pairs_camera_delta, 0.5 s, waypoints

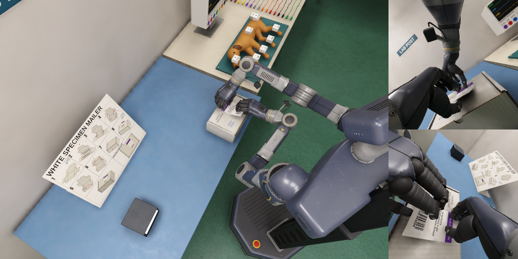R 166 -128 1242, -1 49 87, -75 57 -33, 21, tips 18 30 124, 21 66 125, 4 68 125, -13 70 121, -28 72 109. L 241 -105 1198, -58 8 81, 64 66 40, 35, tips 14 -19 123, 20 -68 125, 4 -69 126, -13 -70 122, -27 -72 109. Base. Camera 1923, 0 -48 -88

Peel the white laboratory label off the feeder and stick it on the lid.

R: position x=+2 y=+3 z=+10 rotation rx=+0.2 ry=+0.5 rz=-0.2 grip=+7 thumb thumb_x=-3 thumb_y=-5 thumb_z=+1 index index_x=+0 index_y=+3 index_z=+1 middle middle_x=+0 middle_y=+1 middle_z=+0 ring ring_x=+0 ring_y=+0 ring_z=+0 little little_x=+0 little_y=+0 little_z=+0 | L: position x=+16 y=+1 z=-17 rotation rx=-2.6 ry=+3.9 rz=-2.1 grip=-5 thumb thumb_x=+0 thumb_y=-5 thumb_z=+1 index index_x=+0 index_y=+0 index_z=+0 middle middle_x=+0 middle_y=+0 middle_z=+0 ring ring_x=+0 ring_y=+0 ring_z=+0 little little_x=+0 little_y=+0 little_z=+0 | base forward=+0 left=+0 turn_left=+0.0
